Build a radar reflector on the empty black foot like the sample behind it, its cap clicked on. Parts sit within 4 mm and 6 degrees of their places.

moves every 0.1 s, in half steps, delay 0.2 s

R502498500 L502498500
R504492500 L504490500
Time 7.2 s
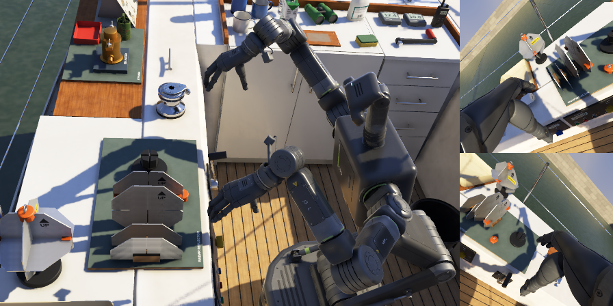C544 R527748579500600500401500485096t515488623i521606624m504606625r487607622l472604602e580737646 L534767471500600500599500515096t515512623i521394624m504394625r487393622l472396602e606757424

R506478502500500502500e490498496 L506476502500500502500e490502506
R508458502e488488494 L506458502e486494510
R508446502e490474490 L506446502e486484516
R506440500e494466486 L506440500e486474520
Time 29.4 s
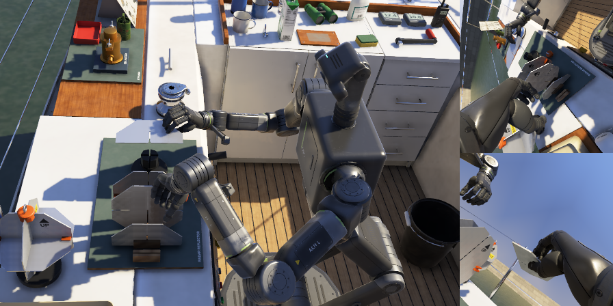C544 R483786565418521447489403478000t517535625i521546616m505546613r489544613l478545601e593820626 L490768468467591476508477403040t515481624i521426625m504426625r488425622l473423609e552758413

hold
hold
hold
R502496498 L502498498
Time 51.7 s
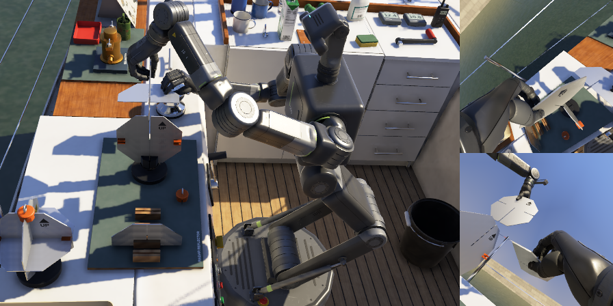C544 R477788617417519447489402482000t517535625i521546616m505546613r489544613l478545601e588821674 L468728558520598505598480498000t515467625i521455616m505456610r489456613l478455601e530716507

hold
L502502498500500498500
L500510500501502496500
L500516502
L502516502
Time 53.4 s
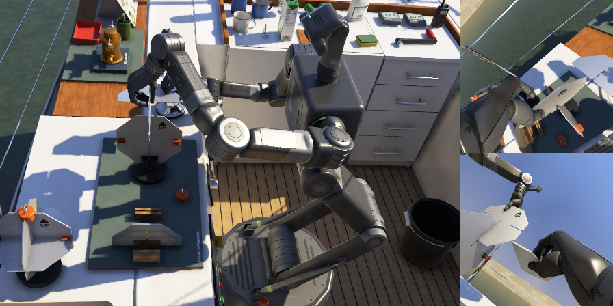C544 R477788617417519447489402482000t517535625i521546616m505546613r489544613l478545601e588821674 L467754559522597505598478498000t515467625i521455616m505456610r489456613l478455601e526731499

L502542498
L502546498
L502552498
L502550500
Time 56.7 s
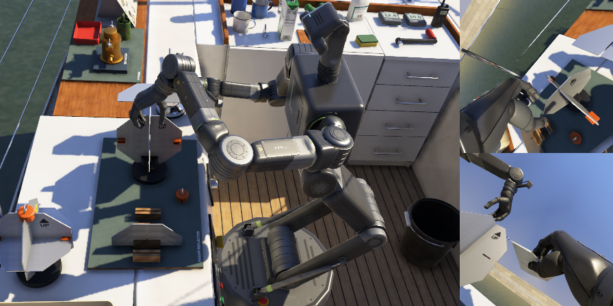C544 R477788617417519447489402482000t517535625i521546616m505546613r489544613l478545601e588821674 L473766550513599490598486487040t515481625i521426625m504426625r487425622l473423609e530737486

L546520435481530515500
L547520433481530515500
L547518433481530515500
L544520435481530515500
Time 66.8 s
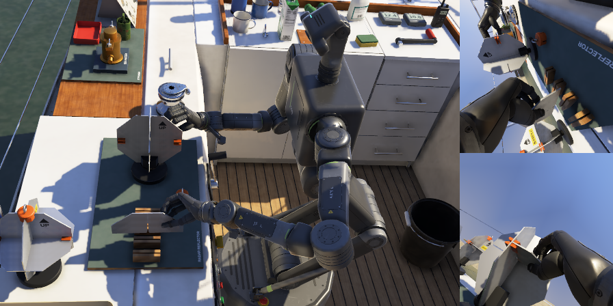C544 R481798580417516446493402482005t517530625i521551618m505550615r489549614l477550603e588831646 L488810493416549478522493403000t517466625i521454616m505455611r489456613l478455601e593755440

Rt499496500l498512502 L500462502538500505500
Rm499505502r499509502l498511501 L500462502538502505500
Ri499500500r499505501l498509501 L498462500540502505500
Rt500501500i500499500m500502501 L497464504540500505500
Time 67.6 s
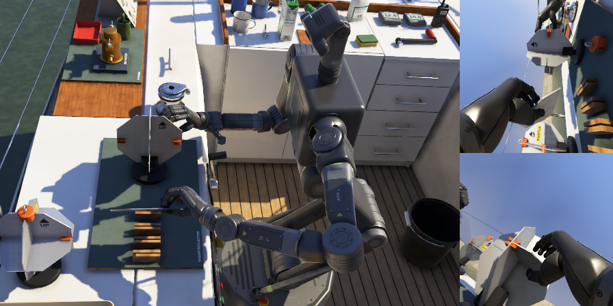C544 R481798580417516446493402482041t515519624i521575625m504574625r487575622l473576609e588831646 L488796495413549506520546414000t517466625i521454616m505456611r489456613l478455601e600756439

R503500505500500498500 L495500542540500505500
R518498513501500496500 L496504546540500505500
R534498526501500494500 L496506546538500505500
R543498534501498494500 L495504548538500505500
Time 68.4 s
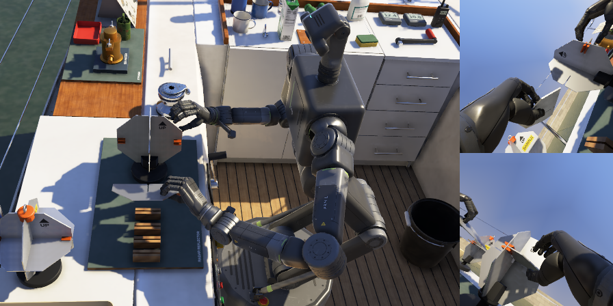C544 R491797587419520445489402481040t515519624i521574625m504574625r487575622l473576609e596829654 L486796512411534529516585451000t517466625i521454616m505456610r489456613l478455601e592771443

R556490585e577466546 L497508548538500505500e471552527
R540488580e562466540 L496506542534500504500
R527490564e546472529 L494504531524500502500
R514494537e525484517 L497502518514500501500
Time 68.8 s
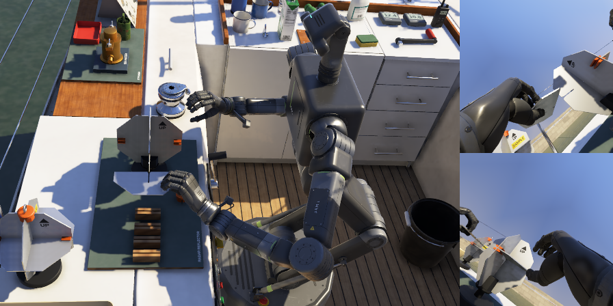C544 R504796602419520445489402481040t515519624i521574625m504574625r487575622l473576609e612823664 L486797521410523537514596476000t517466625i521454616m505456610r489456613l478455601e586782447

Re509496504
R500498502
hold
hold
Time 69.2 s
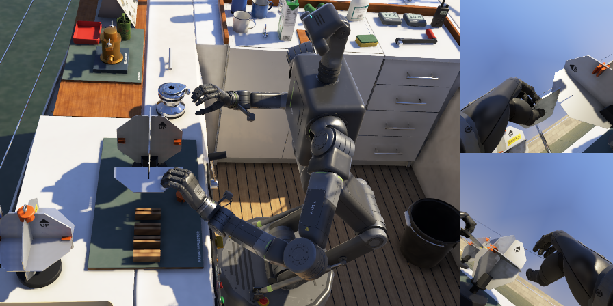C544 R507795609419520445489402481040t515519624i521574625m504574625r487575622l473576609e618820668 L486798524410519539514598484000t517466625i521454616m505456610r489456613l478455601e584787450

hold
L498500502
hold
L498500502
hold
L498498502
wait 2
L499498508498502502500
L497498516495502503500
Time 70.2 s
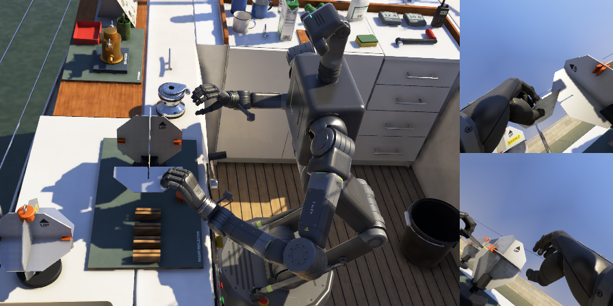C544 R507795609419520445489402481040t515519624i521574625m504574625r487575622l473576609e618820668 L485798525410519539514598484000t517466625i521454616m505456610r489456613l478455601e584787451

L496500522
L495500526498500502500
L495498528
L496498532
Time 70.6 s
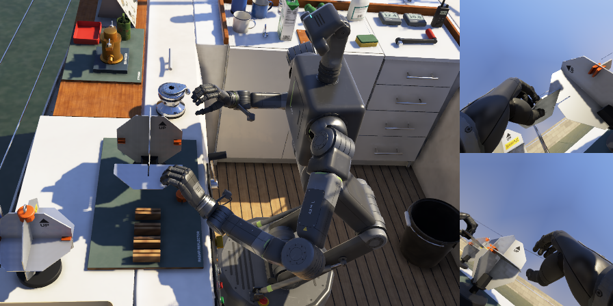C544 R507795609419520445489402481040t515519624i521574625m504574625r487575622l473576609e618820668 L485798528410518539512598482000t517466625i521454616m505456610r489456613l478455601e583788451

L495498540
L496498544
L495498542500500502500
L496500536
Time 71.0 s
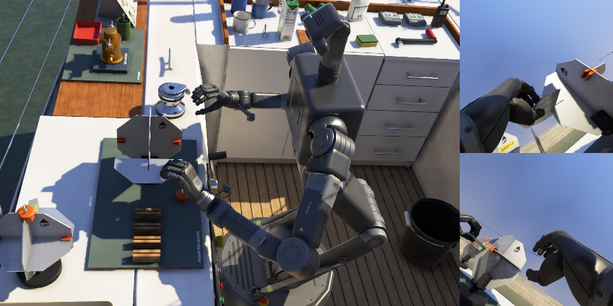C544 R507795609419520445489402481040t515519624i521574625m504574625r487575622l473576609e618820668 L484798535410519539512598482000t517466625i521454616m505456610r489456613l478455601e580792454

L497500528
L498498522
L498498520
L496498520
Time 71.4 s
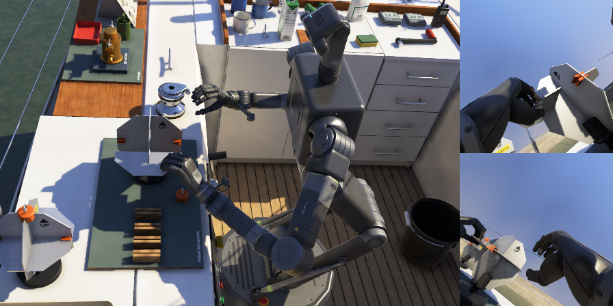C544 R507795609419520445489402481040t515519624i521574625m504574625r487575622l473576609e618820668 L484798541410518539511598481000t517466625i521454616m505456610r489456613l478455601e578796458

L496500520
L497500518
L498500512
hold
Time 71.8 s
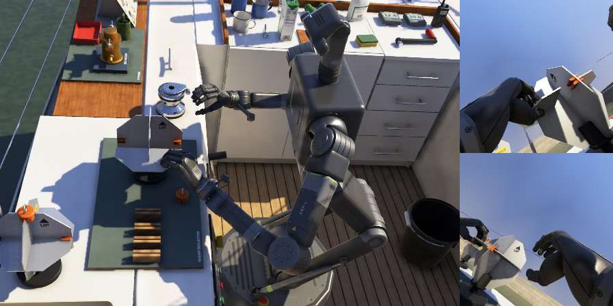C544 R507795609419520445489402481040t515519624i521574625m504574625r487575622l473576609e618820668 L483798545410518539511598481000t517466625i521454616m505456610r489456613l478455601e576799461

R498500500
L500498500
hold
L499498506
L497500516
L498500524e488506512
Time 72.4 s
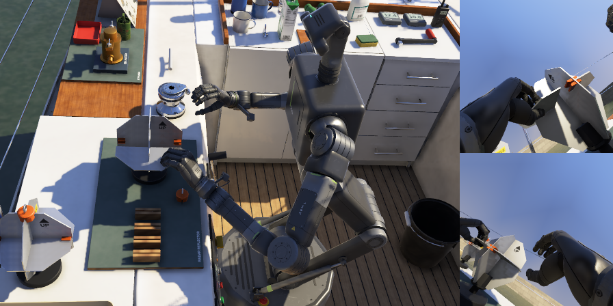C544 R507795609419520445489402481040t515519624i521574625m504574625r487575622l473576609e618820668 L483797546410518539511598481000t517466625i521454616m505456610r489456613l478455601e576799462

L498500524e486506512
L496498522e490508512
L496498520
L498498520
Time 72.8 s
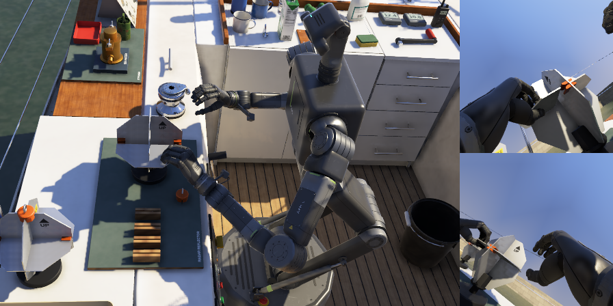C544 R507795609419520445489402481040t515519624i521574625m504574625r487575622l473576609e618820668 L483798550410518539511598481000t517466625i521454616m505456610r489456613l478455601e574801464

L498498520
L499498516
L499498508
hold
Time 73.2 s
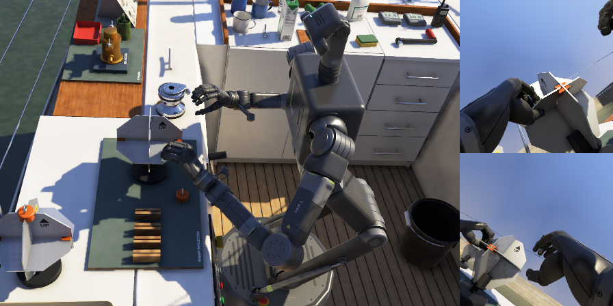C544 R507795609419520445489402481040t515519624i521574625m504574625r487575622l473576609e618820668 L483798554410518539511598481000t517466625i521454616m505456610r489456613l478455601e573803467

hold
hold
Lt502471488i499506498m501508494r500500499
Lt499494499i502483510m499493506r501505492l501502497
Lt498525502i503460512m498468515r502509475l503508486
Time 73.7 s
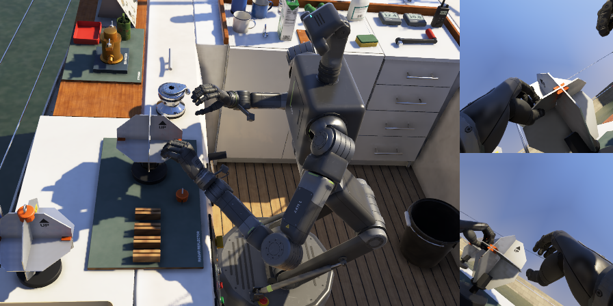C544 R507795609419520445489402481040t515519624i521574625m504574625r487575622l473576609e618820668 L483798555410518539511598481000t517466625i521454616m505456610r489457613l478455601e572804467

Lt498541499i503447506m498448515r501505463l503509471
Lt499542497i500459499m501453507r500501467l500502468
L498502500t500526496i500478496m504469500r499495481l499498478
Lr500497492
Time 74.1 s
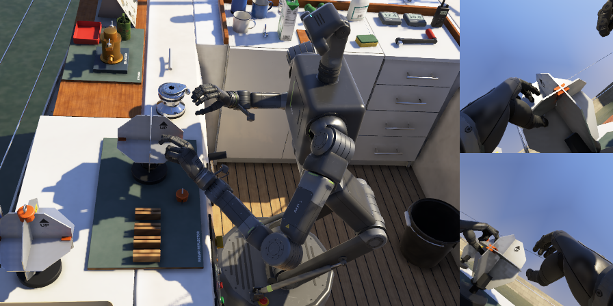C544 R507795609419520445489402481040t515519624i521574625m504574625r487575622l473576609e618820668 L483797555410518539511598481068t515495627i524408628m503415627r491464580l480465578e572804467

Li500498499r500499496
Ll500500498
Lr500500498
Ll500500498e517518509
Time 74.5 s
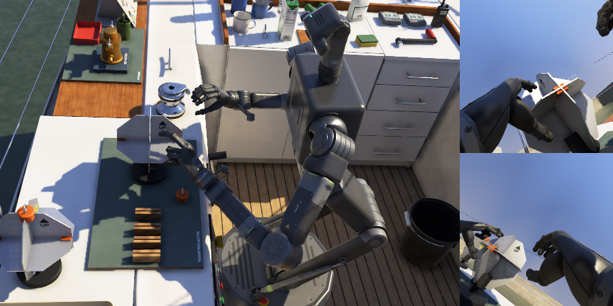C544 R507795609419520445489402481040t515519624i521574625m504574625r487575622l473576609e618820668 L483798555410518539511598481096t515512623i524395624m507394626r490460567l479462562e572804467

Le533538522
Ll500499499e543550530
Le543548534
Le542544538
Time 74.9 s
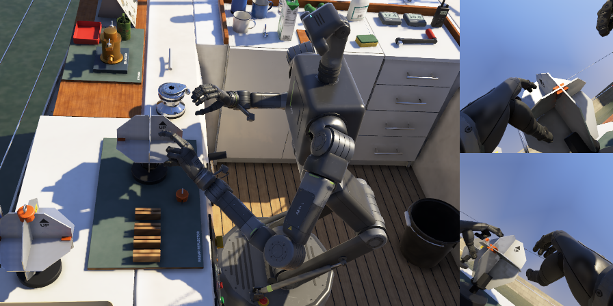C544 R507795609419520445489402481040t515519624i521574625m504574625r487575622l473576609e618820668 L483798555410518539511598481096t515512623i524394624m507394626r490460566l479462560e575807469

Le539542542
Le537538543
Le533534543
Le527528539
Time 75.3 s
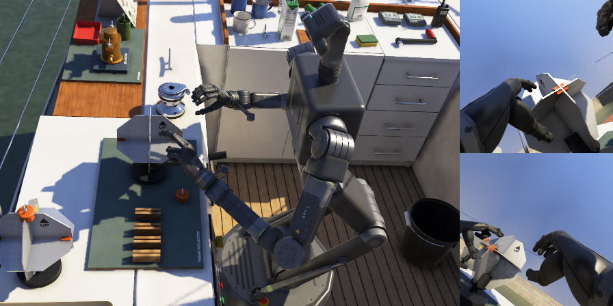C544 R507795609419520445489402481040t515519624i521574625m504574625r487575622l473576609e618820668 L483798555410518539511598481096t515512623i524394624m507394626r490460566l478461560e584816477

Le524526537
Le520522534
Le519518532
L509498494500500498500t500491501i500509501m500505499e526514523
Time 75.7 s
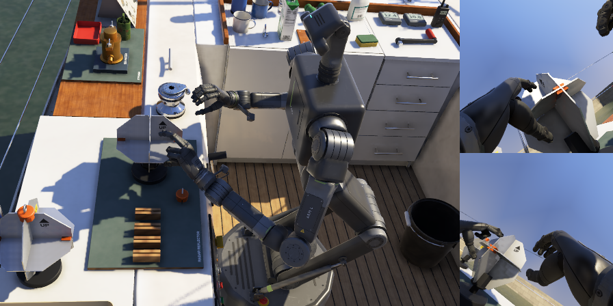C544 R507795609419520445489402481040t515519624i521574625m504574625r487575622l473576609e618820668 L483798555410518539511598481096t515512623i524394624m507394626r490460566l478461560e590822485

L533498484503500496500t500485501i500515501m500510499e546506504
L558498474503502494500t500485501i500515501m500512500e564496481
L573500466503502494500t499488500i500512500m500513500e577486467
L568500463498502489500t499494500i500505500m500512500
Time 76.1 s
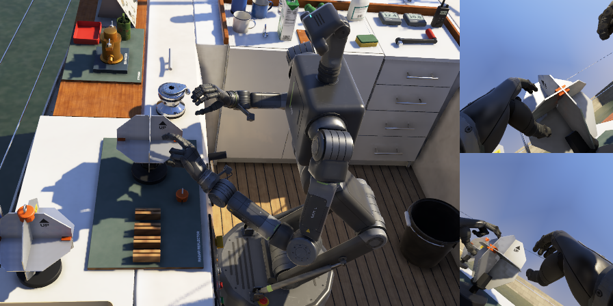C544 R507795609419520445489402481040t515519624i521574625m504574625r487575622l473576609e618820668 L487797553410519540513598482081t516501624i524407625m507402625r490460566l478461560e595825489

L553502465491502480500t500495500i500504500m500505500
L536502472485502471500t500498500i500501500m500500501
L523504476482504464500t500493500i500503500m500501500l501500499
L518504479482504464500t500499500i500501500m500502500l501500500
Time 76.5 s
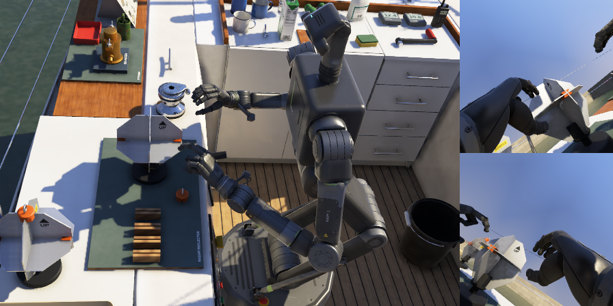C544 R507795609419520445489402481040t515519624i521574625m504574625r487575622l473576609e618820668 L500798546413530540523595479062t515492624i524415625m507413625r490460566l478461560e610822483

L516506479480504464500t500501500m500503500
L516506479480502464500i500499500
L516504479480502464500
L516506479482504464500
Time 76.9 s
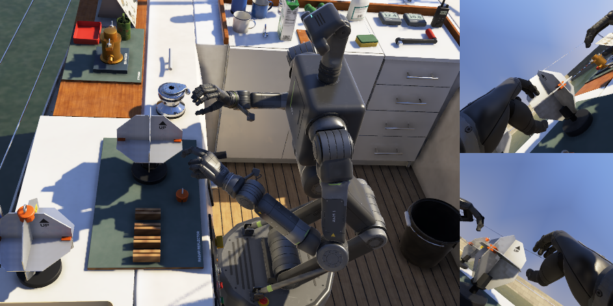C544 R507795609419520445489402481040t515519624i521574625m504574625r487575622l473576609e618820668 L505800542425555536544583465059t515490624i524416625m507415625r490460566l479461560e615822483

L514506478480504464500e459490470
L512508480480504462500e447486468
L507512485480502462500
L500516490480504464500
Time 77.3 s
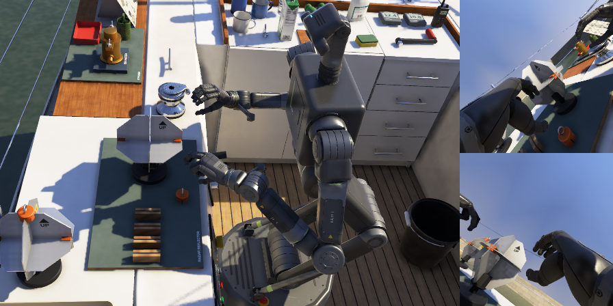C544 R507795609419520445489402481040t515519624i521574625m504574625r487575622l473576609e618820668 L509802537442576529562564454060t515491624i524416625m507416625r490460566l479461560e610820480

L491524496480504464500
L482530499480504464500
L477532502480504462500
L475534502480504462500
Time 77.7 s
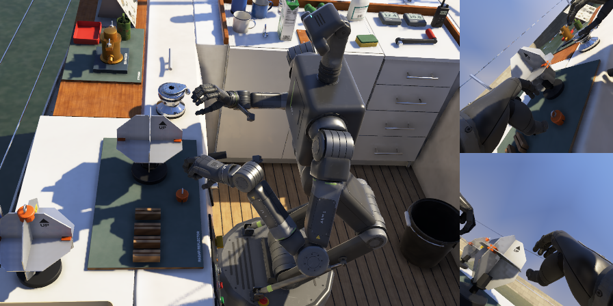C544 R507795609419520445489402481040t515519624i521574625m504574625r487575622l473576609e618820668 L509807535464591518574540445060t515491624i524416625m507416625r490460566l479461560e596817474

L475534504482504464500
L479532504484502467500
L481526503485502473500
L487518502489502480500
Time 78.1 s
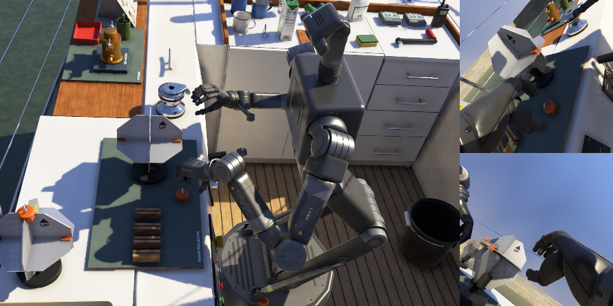C544 R507795609419520445489402481040t515519624i521574625m504574625r487575622l473576609e618820668 L506814535489599506579513440060t515491624i524416625m507416625r490460566l479461560e579813474

L494508501
L498502500498500498500
hold
hold
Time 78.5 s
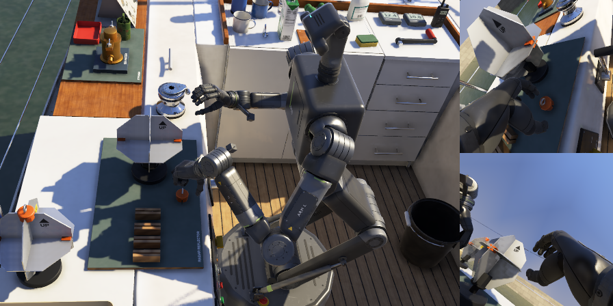C544 R507795609419520445489402481040t515519624i521574625m504574625r487575622l473576609e618820668 L504817535501600500579499439060t515491624i524416625m507416625r490460566l479461560e571811477

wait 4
L498500498
hold
hold
hold
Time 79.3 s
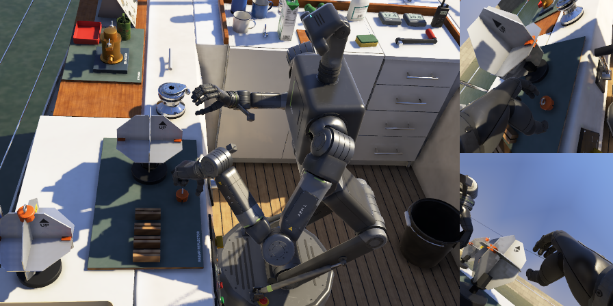C544 R507795609419520445489402481040t515519624i521574625m504574625r487575622l473576609e618820668 L504818535500600500579499439060t515491624i524416625m507416625r490460566l479461560e571811477

L490512510t500499500i500501500
L480526519t501489499i500505500m500505499r500499499l500500499
L476534520500502500500t500498500i500502500m500502500r500499500l500501500
L479532516t500491500i500505500m500505500l500500499
L486532512502502500500t500503500i500501500m500500501r500500501l500500501
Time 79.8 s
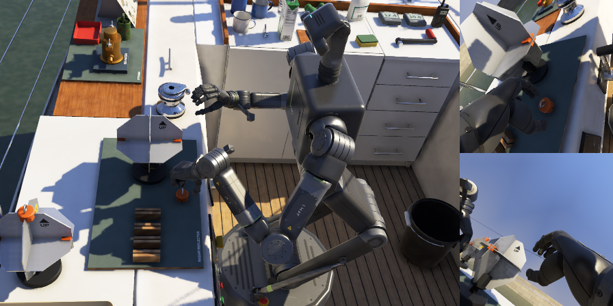C544 R507795609419520445489402481040t515519624i521574625m504574625r487575622l473576609e618820668 L502821537501600500579499439052t515485624i524418625m507418625r490460565l479461559e570812478

L493532505
L498532502t500504500i500499500m500499500
L500530500i500499500
L500518500
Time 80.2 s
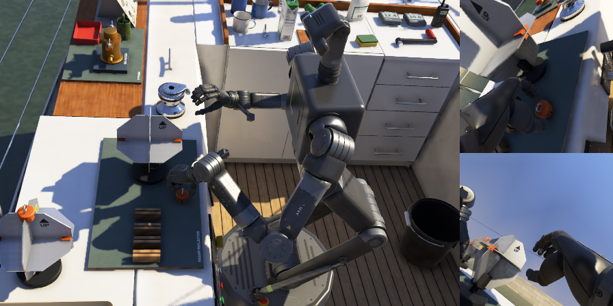C544 R507795609419520445489402481040t515519624i521574625m504574625r487575622l473576609e618820668 L499828539500600500578500438052t515486624i524420625m507419626r490460566l479461560e571814480

hold
L498500500
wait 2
Lt500495500i500505500m500505500
hold
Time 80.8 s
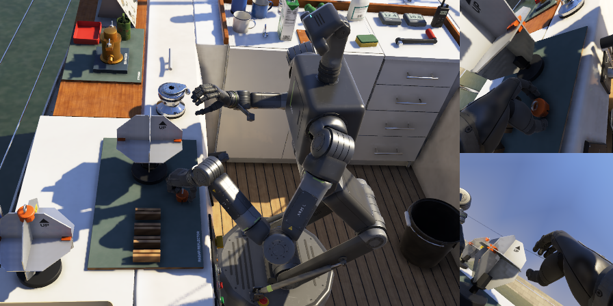C544 R507795609419520445489402481040t515519624i521574625m504574625r487575622l473576609e618820668 L499831539500600500578500438053t515487624i524419625m507419625r490460566l479461560e573815480

Lt500495500i500505500m500505500
Lt500496500i500505500m500505500
Lt500496500i500505500m500505500
Lt500496500i500505500m500505500
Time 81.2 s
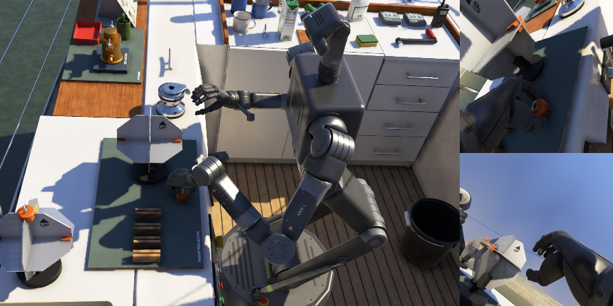C544 R507795609419520445489402481040t515519624i521574625m504574625r487575622l473576609e618820668 L499831539500600500578500438042t515482624i524425625m506425625r490460566l479461560e573815480

Lt500501500i500505500m500501500
Lt501485497i499507498m500507497r500500499l500500498
Lt503469491i498513496m499514495r500500497
Lt504457483i498518494m499519492l501500497
Lt504459484i498519494r500500497
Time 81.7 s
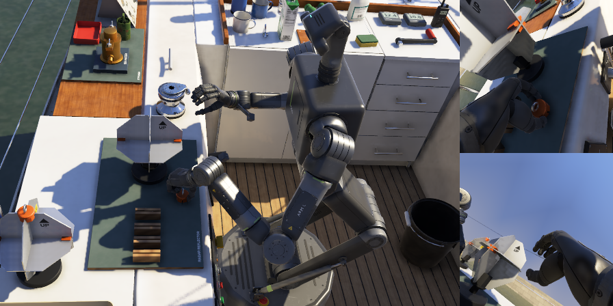C544 R507795609419520445489402481040t515519624i521574625m504574625r487575622l473576609e618820668 L499831539500600500578500438037t515481624i524430625m507429625r490460566l479461560e573815480

Lt504459484i498521494m499521492r500500497l501499497
Lr500500497
Lr500500497l500500498
Lr500500497l500500498
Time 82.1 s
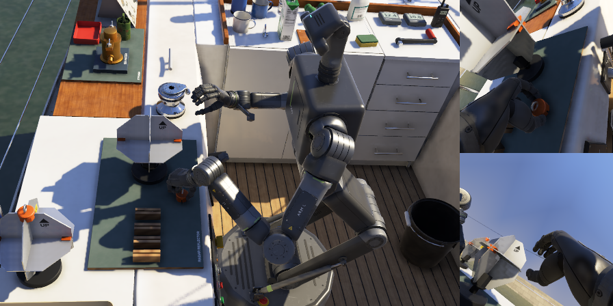C544 R507795609419520445489402481040t515519624i521574625m504574625r487575622l473576609e618820668 L499831539500600500578500438034t515478624i525430625m506429625r490460562l479461556e573815480

L500494498
L510470490t505459483r500499497l500499498
L520440481500502500500
L525414476500504500500
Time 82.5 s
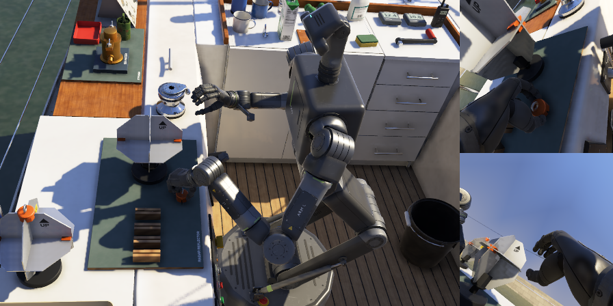C544 R507795609419520445489402481040t515519624i521574625m504574625r487575622l473576609e618820668 L499831539500600500578500438033t515478624i525431625m505430625r490460559l479460553e573815480

L525398476500506500500i496521493r499499499l500499499e469470480
L515388484
L503386496
L495382503m501520492r500498499e420426484
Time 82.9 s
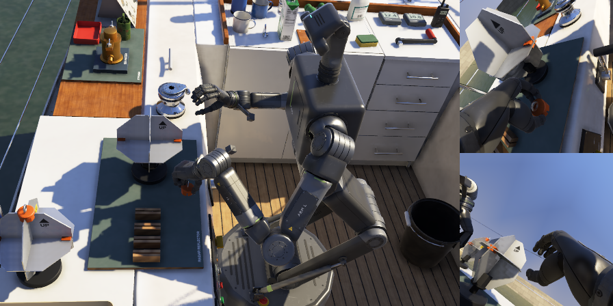C544 R507795609419520445489402481040t515519624i521574625m504574625r487575622l473576609e618820668 L504815535500600501577501436033t515478624i525430625m505430625r490459557l478459552e570810476

L493382505e425398464
L493380503e433380455
L493382507e441380469
L483388515e443386488
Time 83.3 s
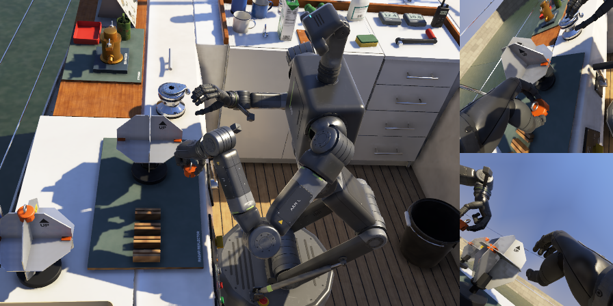C544 R507795609419520445489402481040t515519624i521574625m504574625r487575622l473576609e618820668 L504792535500600500576500436034t515478624i524430625m506429625r490457556l478459551e556796472

L468396529e441398512
L447416547
L432442563
L420470573
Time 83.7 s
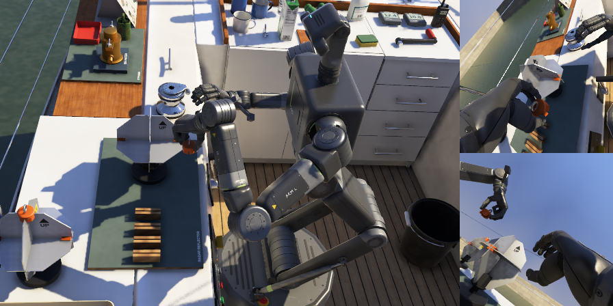C544 R507795609419520445489402481040t515519624i521574625m504574625r487575622l473576609e618820668 L501769538500600500577500436034t515478624i524430625m507429625r490457556l478459551e543773470

L415490578
L415504578
L415508576
L427508566
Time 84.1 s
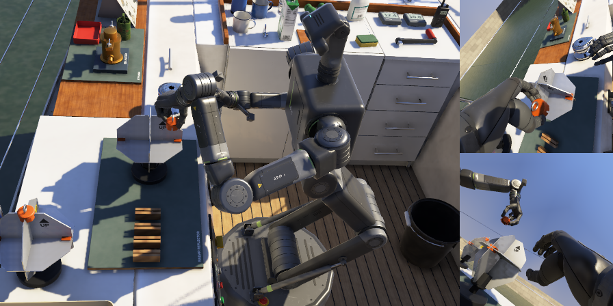C544 R507795609419520445489402481040t515519624i521574625m504574625r487575622l473576609e618820668 L486762552501600500576499436034t515478624i524430625m507429625r490457556l478459551e531764484

L444508551
L466504529
L488502510
hold
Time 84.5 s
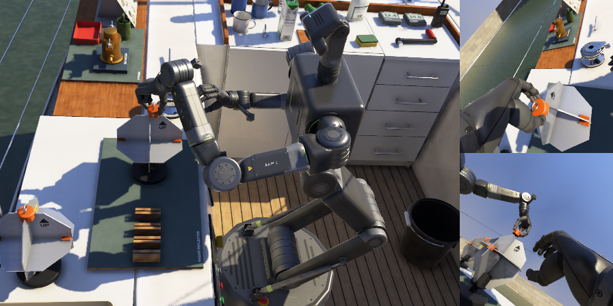C544 R507795609419520445489402481040t515519624i521574625m504574625r487575622l473576609e618820668 L471763565501600500576499436034t515478624i524430625m507429625r490457556l478459551e525761498

hold
L500498498500500502500
L500500498
L500504498500496500500
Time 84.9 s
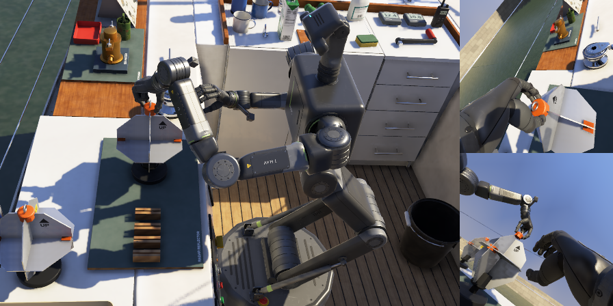C544 R507795609419520445489402481040t515519624i521574625m504574625r487575622l473576609e618820668 L470764567500600500577500436034t515478624i524430625m507429625r490457556l478459551e525761499

L500508498502492498500
L500512498503490496500
L500512498503492496500t506459483
L500514498
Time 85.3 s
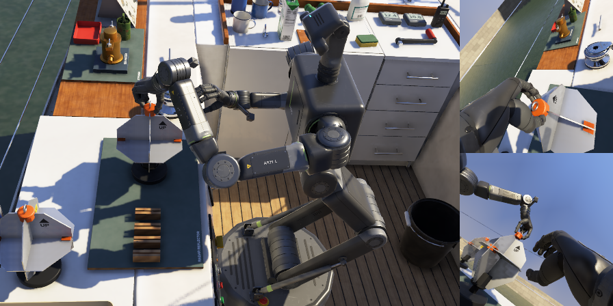C544 R507795609419520445489402481040t515519624i521574625m504574625r487575622l473576609e618820668 L469765567500600501578500438034t515478624i524430625m507429625r490457556l478459551e525761499

L500516498
L500518498
L500520498
L500524498
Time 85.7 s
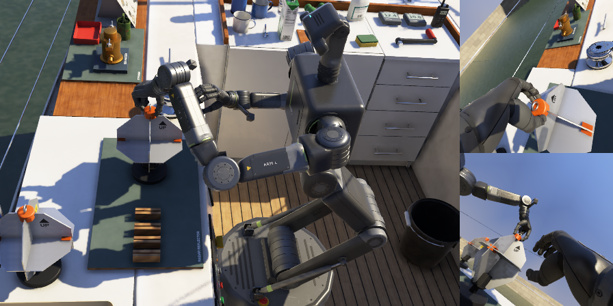C544 R507795609419520445489402481040t515519624i521574625m504574625r487575622l473576609e618820668 L469768567502600502580499440034t516478624i524430625m507429625r490457556l478459551e525763499

L500526498
L500530498500498500500
L500538498
L500536498t504459483
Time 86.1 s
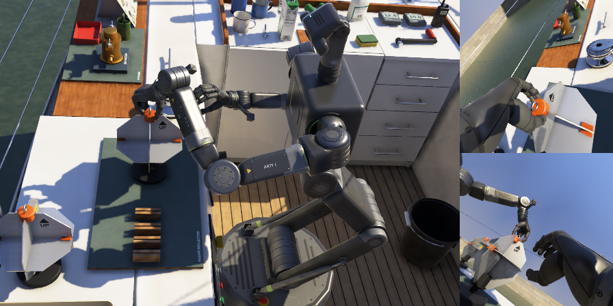C544 R507795609419520445489402481040t515519624i521574625m504574625r487575622l473576609e618820668 L469771567501600502580500440034t516478624i524430625m507429625r490457556l478459551e526766498

L498536498
hold
hold
hold
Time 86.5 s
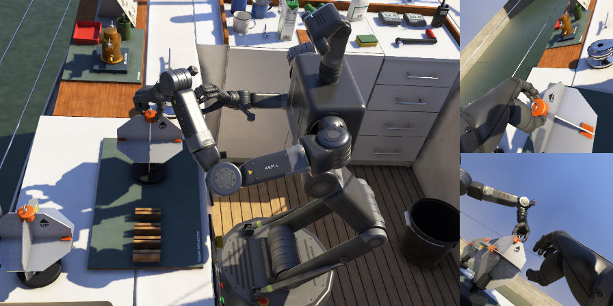C544 R507795609419519445489402481040t515519624i521574625m504574625r487575622l473576609e618820668 L469772567499600503581502441033t516479624i524431625m507430624r490457556l478459551e526767498

L499522496
L499510496
L498498498
L498490498
L500488498
